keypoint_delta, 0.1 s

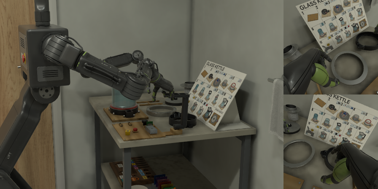R 107 508 1960, -6 94 32, 97 -1 23, 53, tips 16 1 124, 15 93 125, 6 43 74, -10 41 66, -22 39 59. L 81 525 2196, 2 93 -37, -100 1 -3, 40, tips 15 -8 126, 16 -82 126, 6 -44 73, -10 -40 65, -21 -39 59. Base. Camera 623, 0 24 97, 100 0 0

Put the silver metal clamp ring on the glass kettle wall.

R504535537497496515508496508t500500500i500500500m500500500r500500500l500501500 L510534515491498492516498499t500508499i500489499m500500501r500500501l500500501 B500500500
